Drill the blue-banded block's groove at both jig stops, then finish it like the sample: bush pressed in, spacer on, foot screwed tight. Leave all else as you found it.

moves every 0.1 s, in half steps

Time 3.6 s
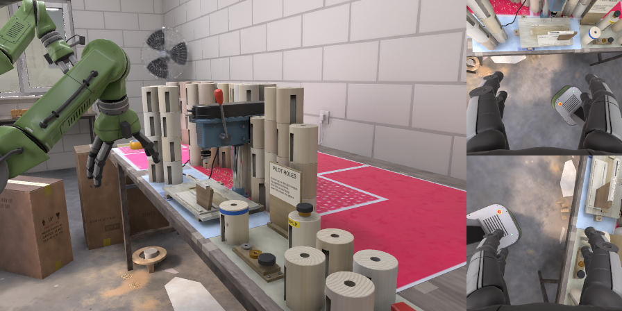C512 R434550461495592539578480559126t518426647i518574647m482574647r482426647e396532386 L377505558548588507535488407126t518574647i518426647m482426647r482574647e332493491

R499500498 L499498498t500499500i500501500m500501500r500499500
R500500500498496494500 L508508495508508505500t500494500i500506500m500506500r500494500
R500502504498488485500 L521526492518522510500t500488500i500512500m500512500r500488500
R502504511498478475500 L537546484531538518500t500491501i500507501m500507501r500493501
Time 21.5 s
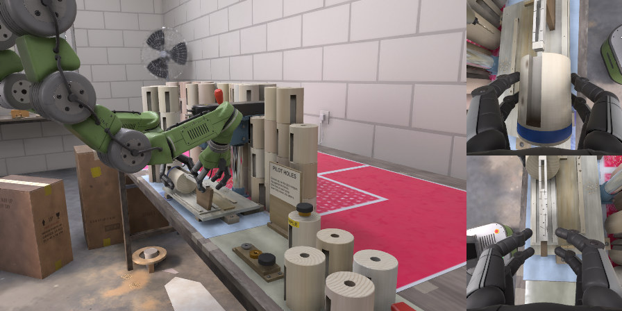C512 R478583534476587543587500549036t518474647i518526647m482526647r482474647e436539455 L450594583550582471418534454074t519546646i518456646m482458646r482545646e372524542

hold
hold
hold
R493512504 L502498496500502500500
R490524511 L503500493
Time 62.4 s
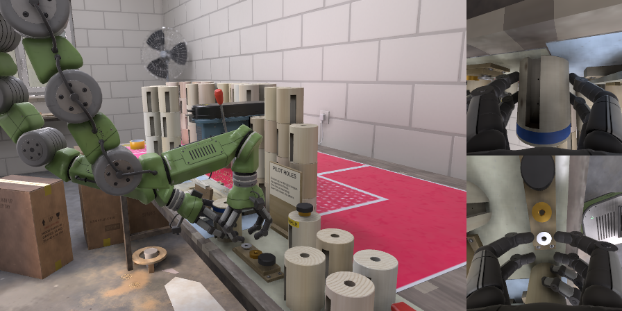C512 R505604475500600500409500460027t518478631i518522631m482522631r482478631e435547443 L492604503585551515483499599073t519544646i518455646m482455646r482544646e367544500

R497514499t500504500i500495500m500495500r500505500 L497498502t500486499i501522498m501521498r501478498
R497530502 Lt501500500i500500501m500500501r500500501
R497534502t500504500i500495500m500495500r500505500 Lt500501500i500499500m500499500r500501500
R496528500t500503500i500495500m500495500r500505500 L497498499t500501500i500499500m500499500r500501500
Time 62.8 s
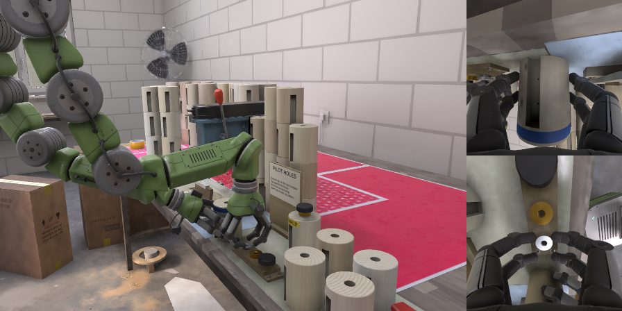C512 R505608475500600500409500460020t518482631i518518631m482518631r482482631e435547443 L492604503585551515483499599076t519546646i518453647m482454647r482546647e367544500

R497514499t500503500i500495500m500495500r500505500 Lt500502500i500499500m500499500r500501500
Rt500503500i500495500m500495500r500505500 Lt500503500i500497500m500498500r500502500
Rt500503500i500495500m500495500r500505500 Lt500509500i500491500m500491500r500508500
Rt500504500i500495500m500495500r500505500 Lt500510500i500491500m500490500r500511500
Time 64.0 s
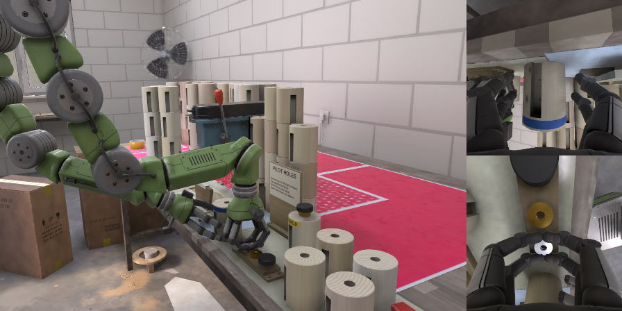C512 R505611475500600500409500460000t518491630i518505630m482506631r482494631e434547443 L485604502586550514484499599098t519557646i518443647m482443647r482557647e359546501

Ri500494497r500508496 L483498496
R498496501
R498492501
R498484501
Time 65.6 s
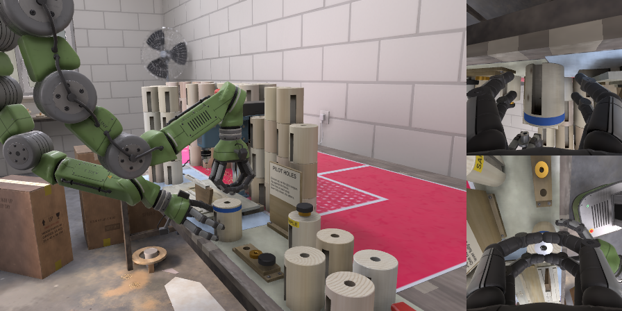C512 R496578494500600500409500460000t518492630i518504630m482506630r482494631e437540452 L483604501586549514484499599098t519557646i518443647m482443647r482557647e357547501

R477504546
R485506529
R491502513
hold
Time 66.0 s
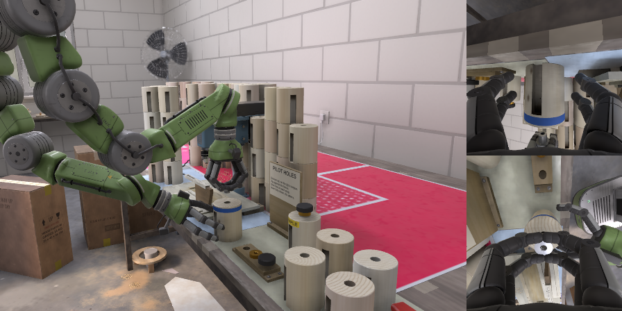C512 R493580503500600500409500460000t518492630i518504630m482506630r482494631e437540455 L483604501586549514484499599098t519557646i518443647m482443647r482557647e357547501

R497498499
hold
hold
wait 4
R498514501500498500500
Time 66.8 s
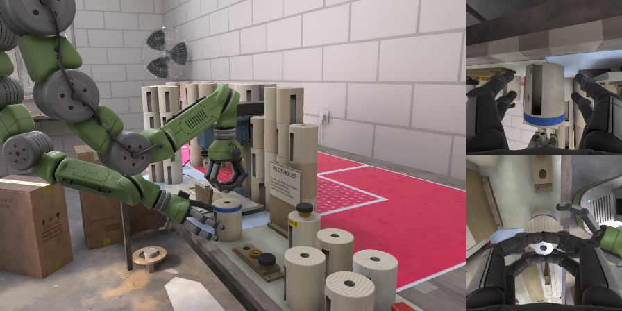C512 R493580503500600500409500459000t518492630i518504630m482506630r482494631e436540455 L483604501586549514484499599098t519557646i518443647m482443647r482557647e357547501

R498528504
R498530504
R498526501
R499520498
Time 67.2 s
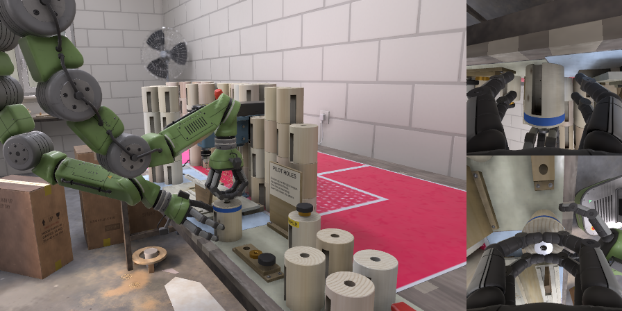C512 R493587503500600500409500459000t518492630i518504630m482506630r482494631e436541454 L483604501586549514484499599098t519557646i518443647m482443647r482557647e357547501

R497514499
hold
R497500499
hold
hold
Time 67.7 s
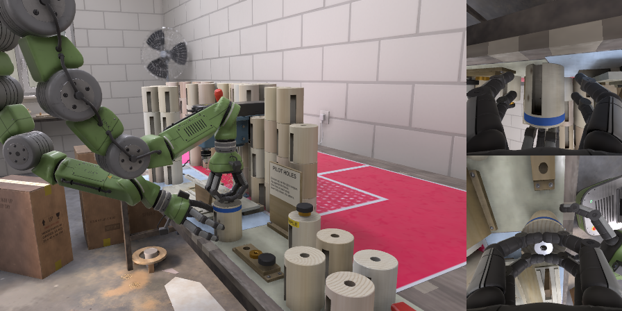C512 R493588503500600500409500459000t518492630i518504630m482506630r482494631e435542454 L483604501586549514484499599098t519557646i518443647m482443647r482557647e357547501

R497504499
R497506499
R497504499
hold
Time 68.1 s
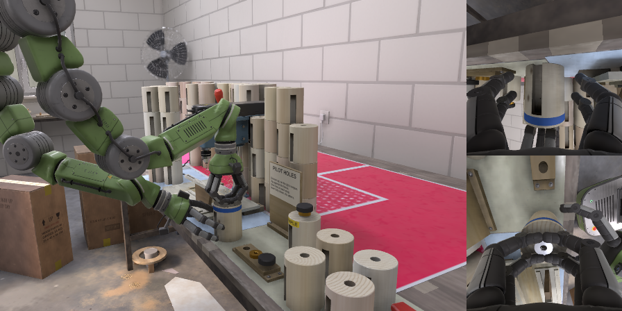C512 R492589503500600500409500459000t518492630i518504630m482506630r482494631e435542454 L483604501586549514484499599098t519557646i518443647m482443647r482557647e357547501

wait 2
Rt500502499i500497498m500496498r500504498
Rt500499500i500499500m500499500r500501500
Ri500501500m500501500r500499500
Rt500498500i500502500m500502500r500498500
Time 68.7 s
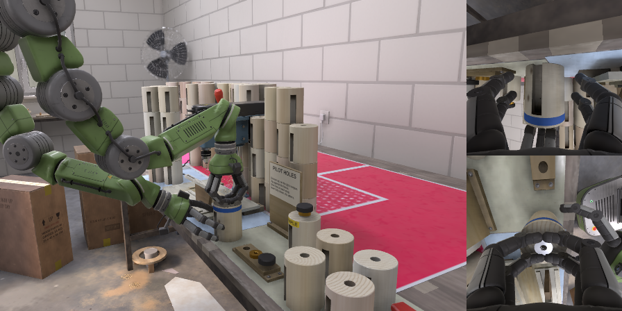C512 R492589503500600500409500459000t518491630i518505630m482507631r482493631e435542454 L483604501586549514484499599098t519557646i518443647m482443647r482557647e357547501

Rt500498499i500502499m500502499r500498499
Rt500498500
Ri500501500
Ri500501500
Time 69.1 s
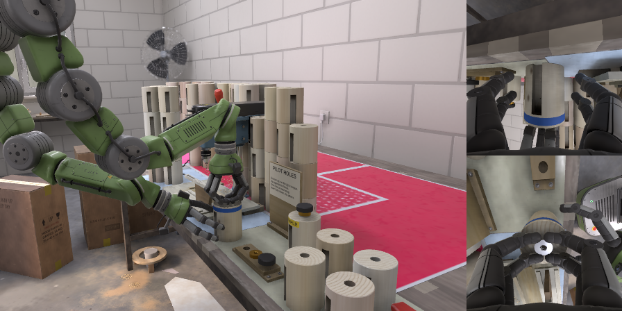C512 R492589503500600500409500459003t518489630i518507630m482508630r482491631e435542454 L483604501586549514484499599098t519557646i518443647m482443647r482557647e357547501

R498490501t500501500
R499474503504502502500t500502500
R497470507513504506500i500502500m500502500r500498500
R495482510523508509500
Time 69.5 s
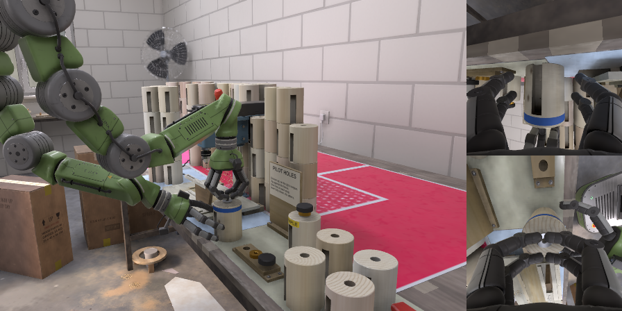C512 R493586504499600503408500460002t518490630i518508630m482509630r482491630e436541454 L483604501586549514484499599098t519557646i518443647m482443647r482557647e357547501

R493492512529508512500t500500501r500499500
R493496512532508513500
R493504512527508509500t500499500
R495516508516506506500i500501500
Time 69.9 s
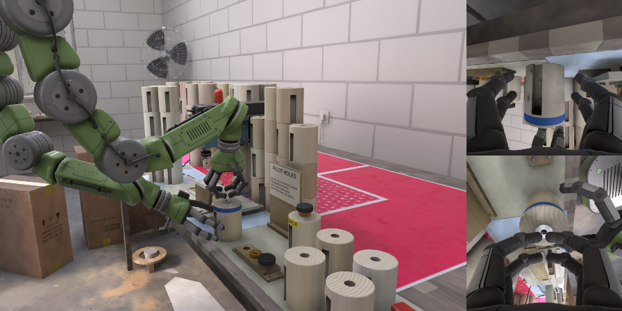C512 R491585508491596526406500466004t518490631i518510630m482510630r482489631e435543449 L483604501586549514484499599098t519557646i518443647m482443647r482557647e357547501

R497522502507502503500
R494522499
R491528496i500500501
R488536496t500499502i500500502 L500500500
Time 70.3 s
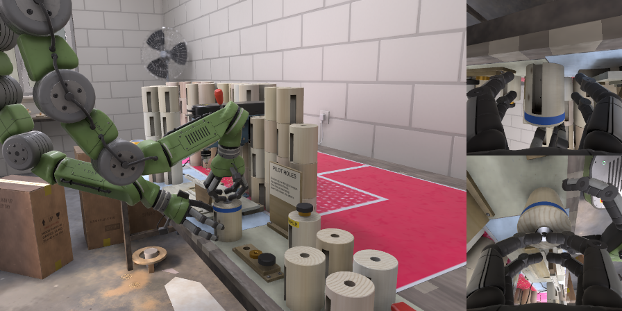C512 R491587508491595529406501467004t518490628i518510628m482510630r482490631e434543448 L483604501586549514484499599098t519557646i518443647m482443647r482557647e357547501

R487542494i500500502m500498499r500502499
R486550492t500502501i500497501m500495497r500506497
R486554492i500496501m500494497
hold
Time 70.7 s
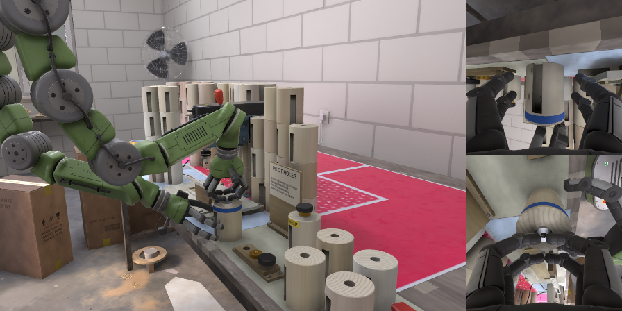C512 R491588508493596529406503467005t518489625i518510625m482507628r482493629e434544448 L482604501586549514484499599098t519557646i518443647m482443647r482557647e357547501

Ri500497503
hold
hold
R488528493t500501504i500499504m500500499r500500499
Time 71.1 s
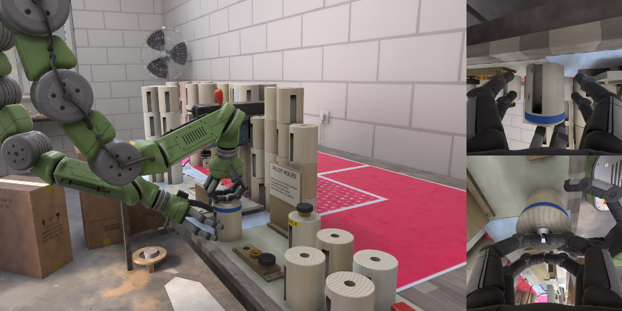C512 R491588508493596528406503467003t518489625i518509624m482507628r482493629e434544448 L482604501586549514484499599098t519557646i518443647m482443647r482557647e357547501

R491504494504502510500t500495505i500506506m500508501r500492501
R495482496505504508500t500487507i500515506m500516502r500484502
R498460497505504504500t500485505i500518505m500518503r500482502
R508444486506506501500t500487502i500514502
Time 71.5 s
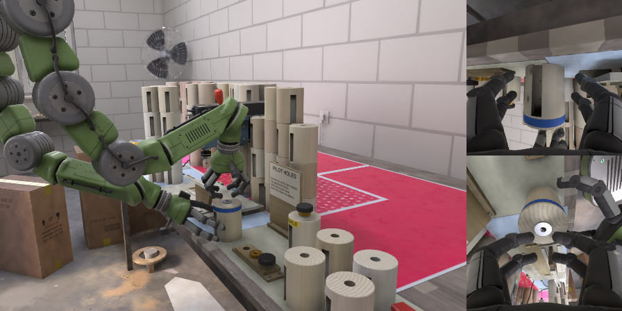C512 R491583508491595530405500469029t518477631i518522630m482521630r482478630e434543448 L483604501586550514484499599098t519557646i518443647m482443647r482557647e357547501

R515450467506508501500t500495500i500507501
R527472442507510503500m500503500
R539494423507512503500t500501500
R542504414506514501500
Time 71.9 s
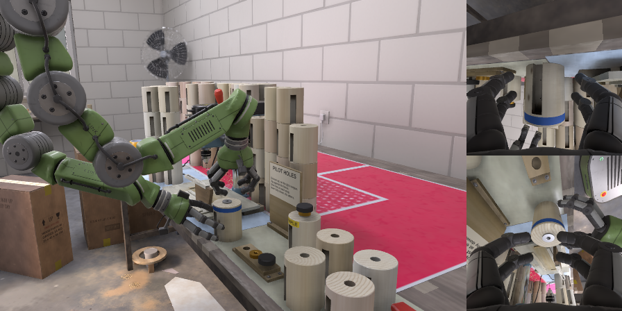C512 R498578494492593535403500478036t518474631i518526631m482526631r482474631e435543443 L483604501586549514484499599098t519557646i518443647m482443647r482557647e357547501

R542506414506514501500
R541510415506514501500
R537518417506512501500
R531534430504510500500
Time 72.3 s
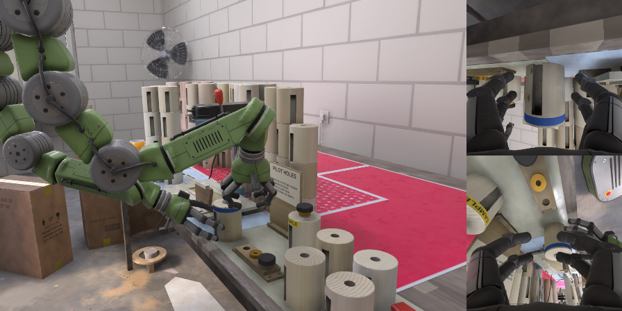C512 R506581478494591540401500486036t518474631i518526631m482526631r482474631e437543437 L483604501586549514484499599098t519557646i518443647m482443647r482557647e357547501

R525552446504510500500
R513568468
R504574488
R499564498
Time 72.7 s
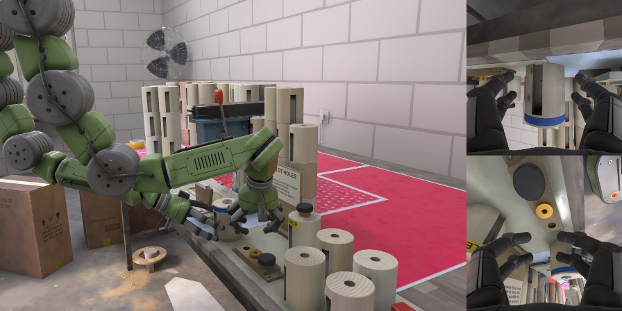C512 R510596470495590543400499490036t518474631i518526631m482526631r482474631e437545434 L483604501586549514484499599098t519557646i518443647m482443647r482557647e357547501

R496548500
R497524502
hold
hold
hold
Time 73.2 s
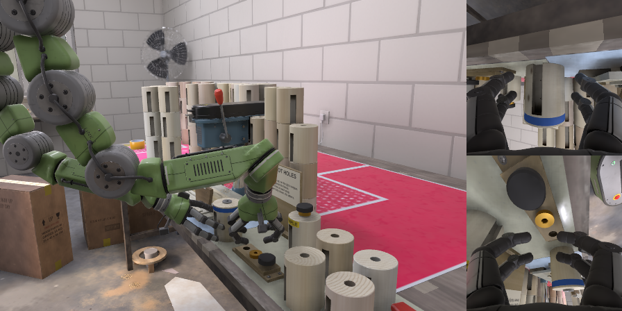C512 R510601470496591542400500491036t518474631i518526631m482526631r482474631e436545434 L483604501586549514484499599098t519557646i518443647m482443647r482557647e357547501

hold
R497500499
hold
hold
hold
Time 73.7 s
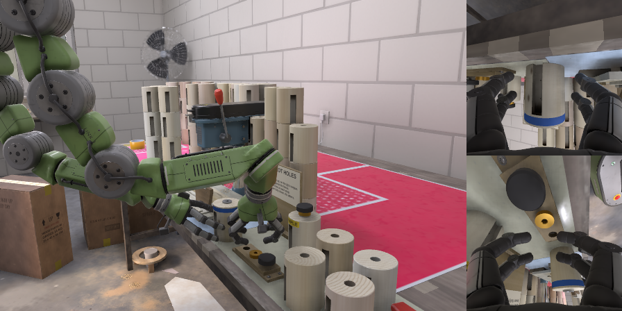C512 R510601470496591542400500491036t518474631i518526631m482526631r482474631e436545434 L483604501586549514484499599098t519557646i518443647m482443647r482557647e357547501

R496516498
R496534493499502498500
R497536495
R496528498
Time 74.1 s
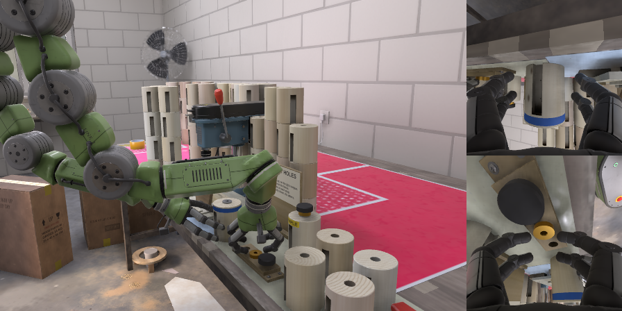C512 R510607469496591542400500491036t518474631i518526631m482526631r482474631e436546434 L483604501586549514484499599098t519557646i518443647m482443647r482557647e357547501

R497516499500500500500
hold
R497502499t500499500
hold
Rt500503500i500497500m500497500r500503500
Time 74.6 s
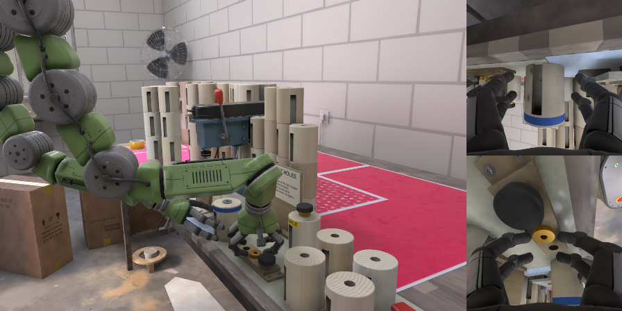C512 R510609469496591542400500491036t518474630i518526630m482526631r482474631e436546434 L483604501586549514484499599098t519557646i518443647m482443647r482557647e357547501

Rt500505500i500495500m500495500r500505500
Rm500495500
Ri500496501m500495500r500505500
Rt500502500i500496501m500496500r500504500
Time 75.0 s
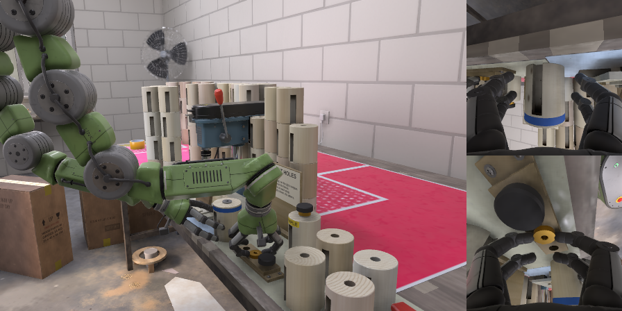C512 R510609469496591542400500491028t518479630i518522630m482520631r482480630e436546434 L483604501586549514484499599098t519557646i518443647m482443647r482557647e357547501

Rt500498500i500499500m500498499r500501499
Rt500500499i500496498m500496498r500503498
Rt500502498i500494497m500494497r500505497
hold
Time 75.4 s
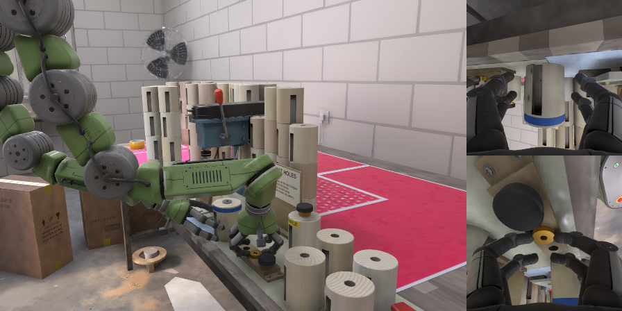C512 R510609469496591542400500491026t518478629i518521629m482516629r482484628e436546434 L483604501586549514484499599098t519557646i518443647m482443647r482557647e357547501

Rt500505499i500493498m500495498r500506498
Rm500496499
Ri500493499r500503500
R497496499t500505499i500492498r500502500
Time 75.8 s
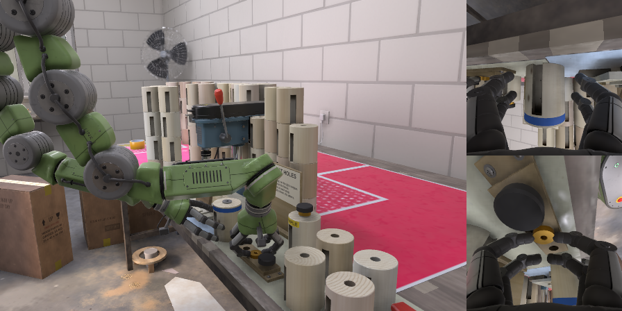C512 R510609469496591542400500491025t518479630i518520630m482511627r482488627e436546434 L483604501586549514484499599098t519557646i518443647m482443647r482557647e357547501

R497482499
R498462501t500504499i500493498m500501501r500500501e500506500
R498444501t500502499i500497499m500504502r500496502e500508500 Le503496501
R497430502e503502501
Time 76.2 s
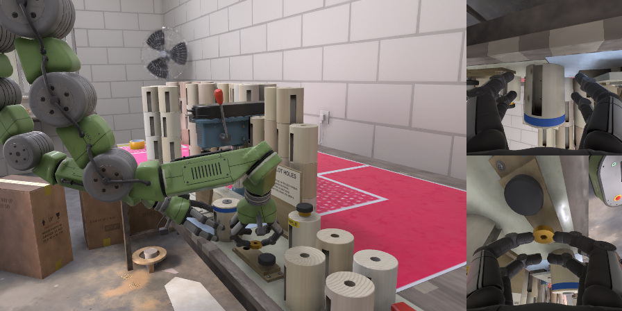C512 R510602469497591542400500492025t518479631i518520630m482512628r482488628e435547434 L483604501586549514484499599098t519557646i518443647m482443647r482557647e357547501

R498412504i500496499r500497501e508492502
R495404510i500497499e512488504
R482414535t500502499m500501501r500499501e506488510
R470434562m500501501
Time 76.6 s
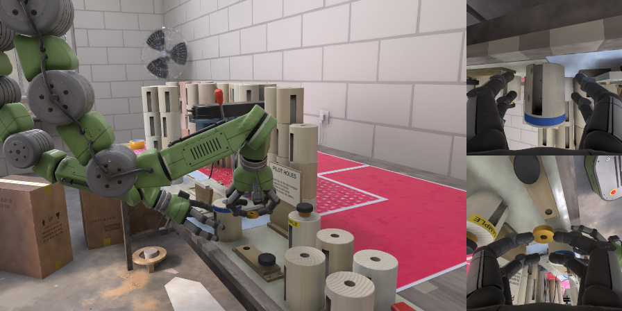C512 R508584472497591542400501492026t518478631i518520631m482515629r482485629e436545435 L483604501586549514484499599098t519557646i518443647m482443647r482557647e358545501

R463462583t500503499
R458486593t500504499i500495498m500499499r500501499
R456498594i500494498m500498499r500502499
R456500592
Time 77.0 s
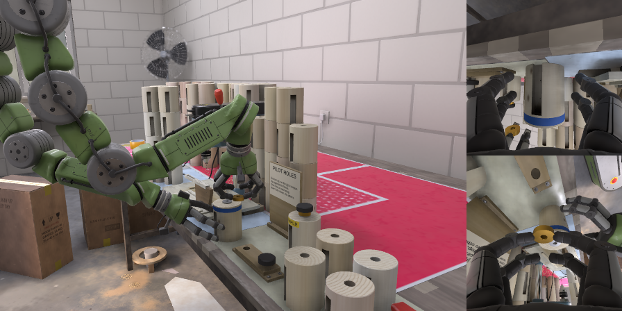C512 R499579494497591541400500491025t518479631i518520631m482514629r482486629e433545440 L483604501586549514484499599098t519557646i518443647m482443647r482557647e358545501

R460502582
R466502569
R475504549t500503499i500496498m500501500r500499500
R484504531t500502499
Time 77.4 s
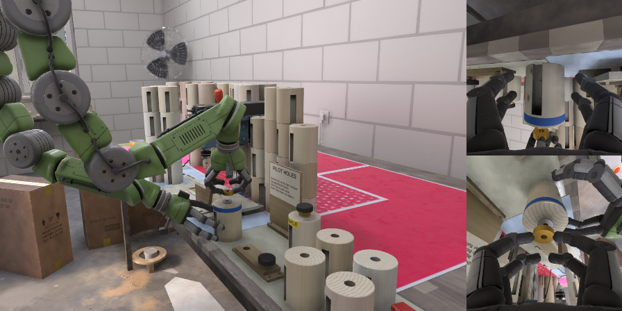C512 R493580508496591541400500491026t518479631i518520631m482514629r482486629e431545444 L483604501586549514484499599098t519557646i518443647m482443647r482557647e358545501

R492502514i500497499m500502501r500498501
Rr500498501
Rt500502499
hold
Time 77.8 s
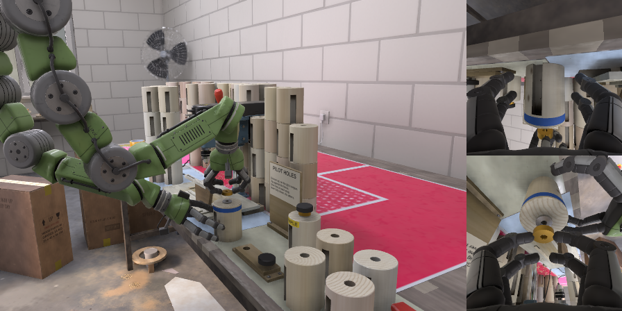C512 R492581509496591542400500491026t518478631i518520631m482515630r482484630e431545444 L483604501586549514484499599098t519557646i518443647m482443647r482557647e358545501

hold
Rt500503499i500496498r500501500
Rm500499500
hold
hold
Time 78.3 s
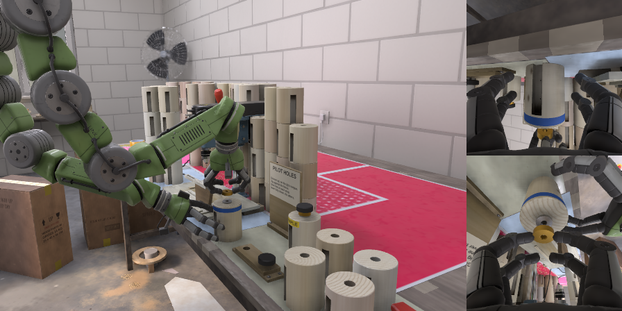C512 R492581509496591542400500491026t518478631i518520631m482515630r482485630e431545444 L483604501586549514484499599098t519557646i518443647m482443647r482557647e358545501

R497506499
R496516498
R496518498t500502499m500501500r500499500
R496514498i500497499
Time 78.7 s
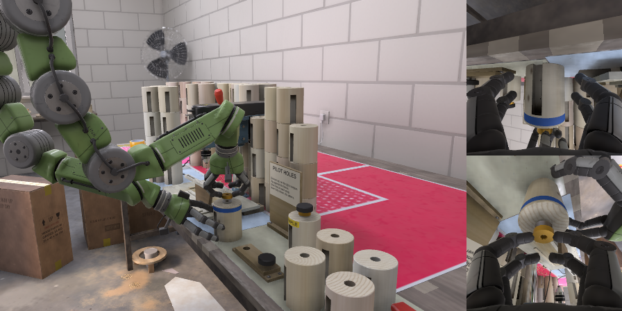C512 R492583508496591542400500491026t518478631i518520631m482514630r482485630e430546444 L483604501586549514484499599098t519557646i518443647m482443647r482557647e358545501

R497510499
R497508499
R497504499t500503498i500496498m500499499r500501499
hold
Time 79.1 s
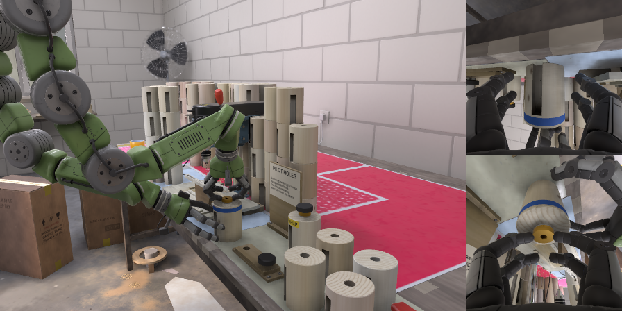C512 R492586508496591542400500491026t518478631i518520631m482515630r482485630e430546443 L483604501586549514484499599098t519557646i518443647m482443647r482557647e358545501

hold
Rt500502499i500497499
Rt500501500i500499500
Rt500499500i500501500m500501500r500499500
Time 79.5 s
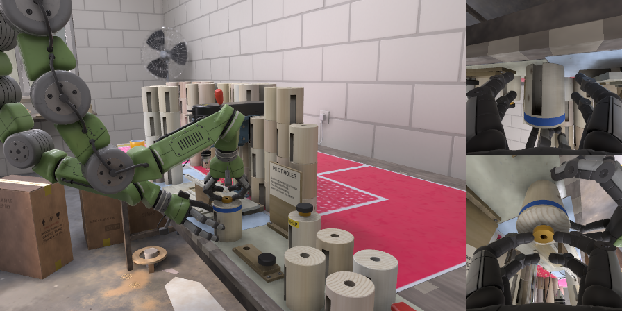C512 R492586508496591542400500491026t518478631i518521631m482514629r482485629e430546443 L483604501586549514484499599098t519557646i518443647m482443647r482557647e358545501

Rt500498500i500501500m500502500r500498500
Rt500498500i500502500m500503501r500497501
Rt500497500i500503500m500504501r500496501
Rt500495500i500506500m500508501r500492501
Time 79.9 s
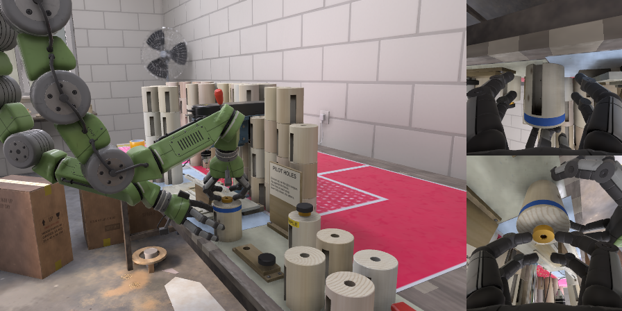C512 R492586508496591542400500491031t518476631i518523631m482517629r482483629e430546443 L483604501586549514484499599098t519557646i518443647m482443647r482557647e358545501

Rt500495500i500507500m500511501r500490501
Ri500504500r500491501
hold
Ri500500499m500503500
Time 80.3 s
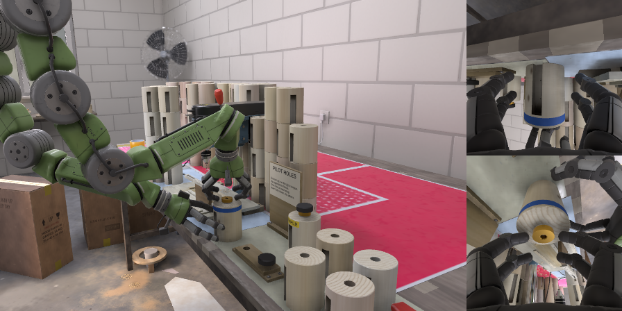C512 R492586508496591542400500491041t518471631i518528631m482528630r482472631e430546443 L483604501586549514484499599098t519557646i518443647m482443647r482557647e358545501

hold
R498494501r500499500
R497476499494496499500
R500456493489494498500
R513460468483490496500
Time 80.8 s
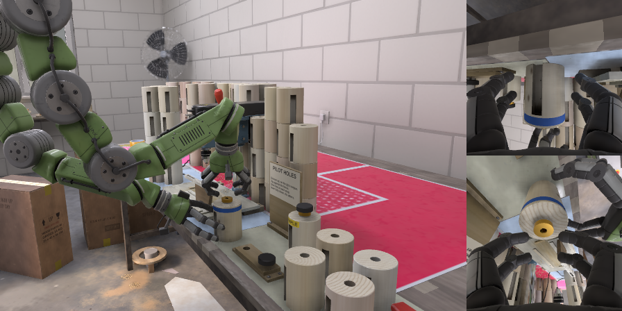C512 R492581508496592538401501489041t518471631i518528630m482528630r482472631e431545445 L483604501586549514484499599098t519557646i518443647m482443647r482557647e358545501

R526474441481488496500
R535488421482488497500
R537496413483488496500
R537500410483488496500
